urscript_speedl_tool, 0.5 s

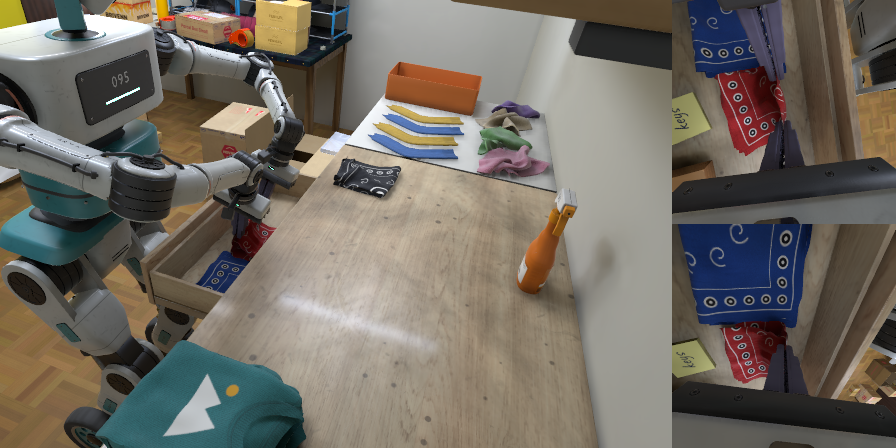R -196 699 913, -16 93 34, -91 -27 32, 3. L -164 700 1007, -32 94 -12, -91 -27 32, 3. Base. Camera 1466, 5 58 81, 100 -9 0

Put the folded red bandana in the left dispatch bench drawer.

speedl(in_tool([0.020, 0.029, 0.067, -0.16, 0.00, 0.04]), a=5) # right
rq_move(255) # right
speedl(in_tool([-0.015, 0.029, 0.067, -0.17, 0.00, -0.04]), a=5) # left
rq_move(255) # left
set_base([0.000, 0.000, 0.000])
